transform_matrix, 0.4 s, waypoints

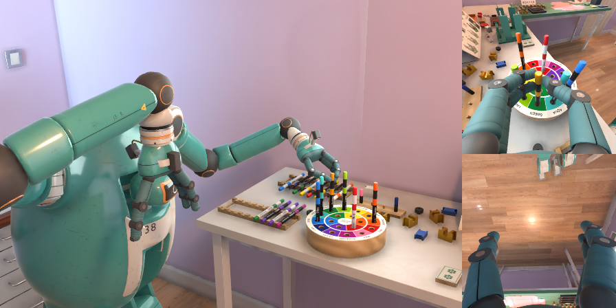R 302 -189 335, 0 0 -100, 18 98 0, 126, tips 0 -75 146, 12 74 147, -12 74 147. L 415 506 163, 74 -51 -44, -57 -82 -2, 5, tips 0 11 144, 12 -11 146, -12 -10 145. Base. Camera 829 -924 764, -44 84 -33, 89 45 -5
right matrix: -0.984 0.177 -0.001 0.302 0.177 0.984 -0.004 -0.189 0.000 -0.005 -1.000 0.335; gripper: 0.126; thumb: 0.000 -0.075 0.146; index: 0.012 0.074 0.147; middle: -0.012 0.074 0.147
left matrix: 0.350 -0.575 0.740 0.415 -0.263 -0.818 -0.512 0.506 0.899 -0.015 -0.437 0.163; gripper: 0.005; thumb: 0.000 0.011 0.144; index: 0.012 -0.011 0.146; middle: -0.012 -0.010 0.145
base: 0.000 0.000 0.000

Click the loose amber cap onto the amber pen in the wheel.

right matrix: -0.984 0.176 -0.004 0.302 0.176 0.984 -0.006 -0.189 0.003 -0.007 -1.000 0.334
left matrix: 0.359 -0.572 0.737 0.415 -0.262 -0.820 -0.509 0.506 0.896 -0.011 -0.444 0.153; gripper: 0.000; thumb: 0.000 -0.005 0.137; index: 0.012 0.002 0.141; middle: -0.012 0.002 0.140
